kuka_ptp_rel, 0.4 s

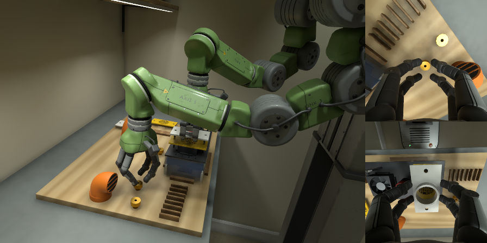R joints -44 -28 81 60 119 149 73, 350 62 160, 0 1 -100, 0 100 1, 53, tips 18 -34 146, 18 35 146, -18 35 146, -18 -34 146. L joints 0 -21 63 60 45 -127 -90, 467 201 64, 0 0 -100, 71 71 0, 17, tips 18 17 146, 18 -16 146, -18 -16 147, -18 17 147. Torso joints 809. Base. Camera 277 735 473, 14 -91 -39, -98 -19 10

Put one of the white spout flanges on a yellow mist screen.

R: PTP_REL {A1 -0.09, A2 0.51, A3 -1.98, A4 1.18, A5 0.77, A6 -1.36, A7 1.56}
R: GRIP(38.1)
L: GRIP(17.4)
